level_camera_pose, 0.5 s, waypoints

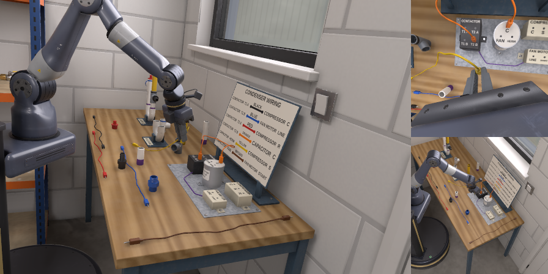R -38 356 1111, 25 94 22, 68 -1 -73, 11. Base. Camera 517, 4 30 95, 99 -12 0
R490589528525594522568499427011 B500500500

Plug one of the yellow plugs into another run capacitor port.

R517587517560576524538499408000
